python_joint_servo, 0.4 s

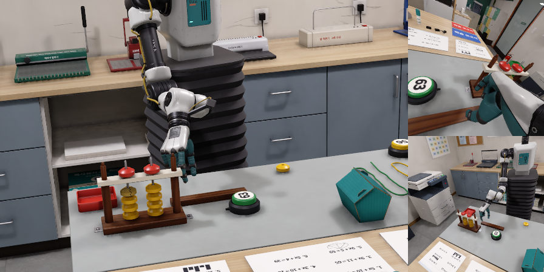R joints 21 1 82 -20 -62 51, 592 -285 892, 26 12 -96, 72 -68 11, 33, tips 15 14 125, 15 80 126, 6 44 74, -10 40 66, -22 39 59. Torso joints 412. Base. Camera 2218 -930 1590, -87 37 -32, 41 91 -6
arm.servo_j([0.375, 0.015, 1.423, -0.353, -1.078, 0.883])
arm.gripper.move(0.033)
arm.move_thumb(0.015, 0.014, 0.125)
arm.move_index(0.015, 0.080, 0.126)
arm.move_middle(0.006, 0.044, 0.074)
arm.move_ring(-0.010, 0.040, 0.066)
arm.move_little(-0.022, 0.039, 0.059)
torso.move(0.412)
base.move(0.000, 0.000, 0.000)

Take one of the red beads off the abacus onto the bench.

arm.servo_j([0.383, 0.024, 1.434, -0.505, -1.136, 1.220])
arm.move_thumb(0.015, 0.014, 0.124)
arm.move_index(0.015, 0.080, 0.125)
arm.move_little(-0.021, 0.039, 0.059)
